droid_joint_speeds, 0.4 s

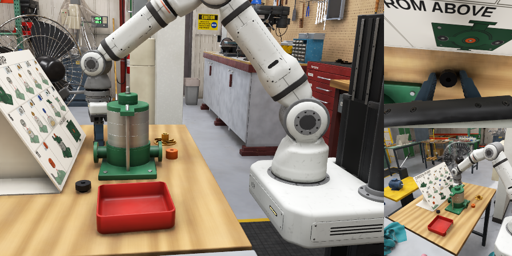R joints 15 31 96 0 52 -25, 619 -144 15, 0 0 -100, 18 -98 0, 44. Torso joints 370. Camera 516 869 319, -16 -96 -25, -99 15 3

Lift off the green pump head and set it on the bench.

[0.00, -0.06, -0.03, 0.00, 0.09, 0.00, 0.60, 0.000]
